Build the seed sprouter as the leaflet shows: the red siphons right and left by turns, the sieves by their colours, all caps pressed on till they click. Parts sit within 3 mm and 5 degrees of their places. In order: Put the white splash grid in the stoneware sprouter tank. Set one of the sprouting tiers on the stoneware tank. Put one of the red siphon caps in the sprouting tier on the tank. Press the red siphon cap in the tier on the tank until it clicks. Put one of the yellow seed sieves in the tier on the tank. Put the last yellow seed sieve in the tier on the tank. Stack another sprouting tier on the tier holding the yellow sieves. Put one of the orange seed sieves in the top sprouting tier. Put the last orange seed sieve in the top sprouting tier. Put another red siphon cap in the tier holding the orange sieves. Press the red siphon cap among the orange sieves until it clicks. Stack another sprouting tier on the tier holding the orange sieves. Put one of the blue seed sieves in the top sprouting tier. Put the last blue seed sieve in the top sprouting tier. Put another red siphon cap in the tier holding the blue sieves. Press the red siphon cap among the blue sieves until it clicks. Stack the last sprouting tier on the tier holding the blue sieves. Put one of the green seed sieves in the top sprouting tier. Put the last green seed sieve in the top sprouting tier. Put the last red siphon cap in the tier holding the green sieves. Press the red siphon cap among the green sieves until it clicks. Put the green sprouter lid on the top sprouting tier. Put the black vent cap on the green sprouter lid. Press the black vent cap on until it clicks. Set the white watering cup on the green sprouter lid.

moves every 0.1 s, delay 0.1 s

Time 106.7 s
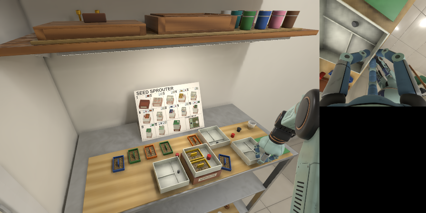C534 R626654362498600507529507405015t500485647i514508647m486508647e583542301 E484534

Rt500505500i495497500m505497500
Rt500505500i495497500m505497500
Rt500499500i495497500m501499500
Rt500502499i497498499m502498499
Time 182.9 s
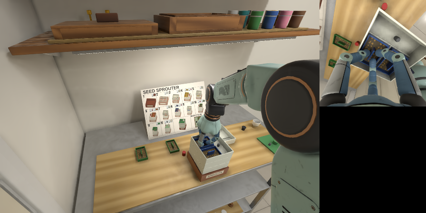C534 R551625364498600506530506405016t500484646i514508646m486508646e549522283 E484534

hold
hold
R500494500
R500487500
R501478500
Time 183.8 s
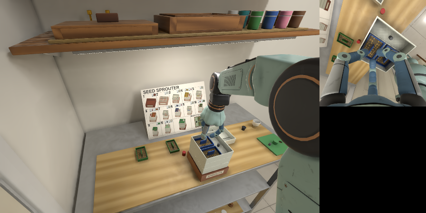C534 R555614365497600505535506407026t500479646i518510646m482510646e550521281 E484534

R547499523497479504500
R546512522498480504500
R540525519498482503500
R530537514499486502500
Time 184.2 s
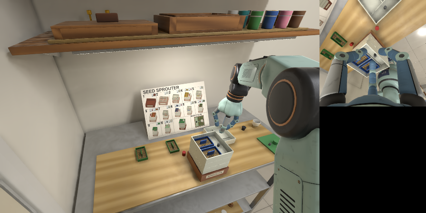C534 R574613374491600499561505421032t500476646i521512646m479512646e558529293 E484534

R519546509500491501500
R509546504500496501500
R503542501
R500529500
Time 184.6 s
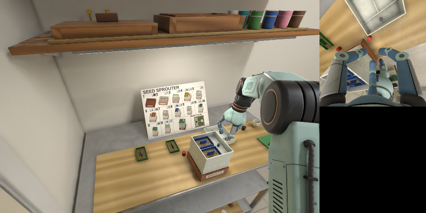C534 R583631379488599496572506431032t500476646i521512646m479512646e565538304 E484534

R499519500
R500508500
R500502500
hold
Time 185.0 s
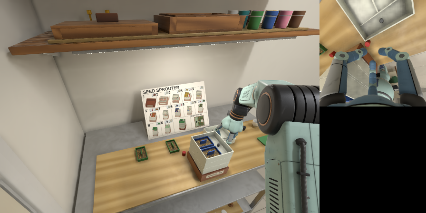C534 R583641379488599496572506430032t500476646i521512646m479512646e566541306 E484534

hold
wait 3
R496504502t500502499i497498499m503499499
R491510504t500505498i493496497m507496497
R489520505t500501500i498499500m502499500
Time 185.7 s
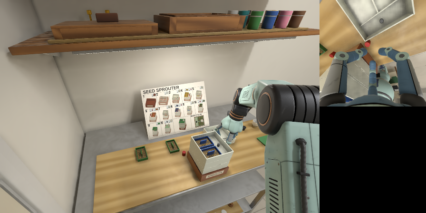C534 R583641379488599496572506430032t500476646i521512646m479512646e565541307 E484534

R491527504t500503499i496498498m504498498
R494527502501500500500t500497502i503502502m497502502
R498523501t500498501
R500516500t500498501
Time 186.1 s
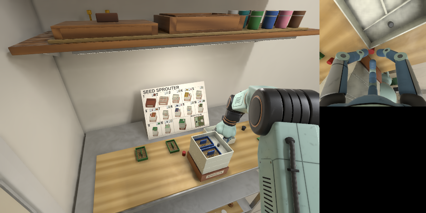C534 R579651380488599496572506431023t500479645i516510645m483510645e564546310 E484534

R500512500
R500507500
hold
hold
